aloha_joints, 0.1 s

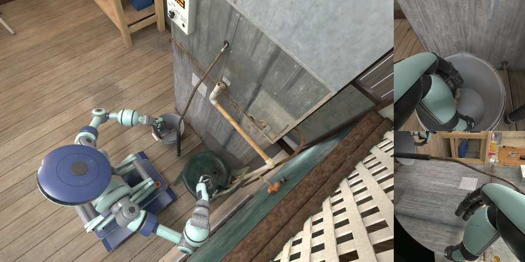R joints 53 60 11 114 -87 95 117, 465 -386 892, 81 -10 -57, 13 99 0, 55, tips 15 12 124, 24 82 125, 6 82 125, -10 40 66. L joints 37 49 -55 104 36 -63 84, 547 217 392, -2 -42 -91, -89 -41 21, 60, tips 15 -9 125, 24 -84 125, 7 -84 125, -10 -40 66. Torso joints 10. Camera 244 -409 1973, 30 26 -92, 77 -63 7
[0.642, 0.850, -0.959, 1.814, 0.627, -1.105, 1.472, 0.63, 0.015, -0.009, 0.125, 0.024, -0.084, 0.125, 0.007, -0.084, 0.125, -0.010, -0.040, 0.066, 0.922, 1.040, 0.199, 1.997, -1.515, 1.665, 2.036, 0.58, 0.015, 0.012, 0.124, 0.024, 0.082, 0.125, 0.006, 0.082, 0.125, -0.010, 0.040, 0.066, 0.010]

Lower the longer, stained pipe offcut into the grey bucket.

done
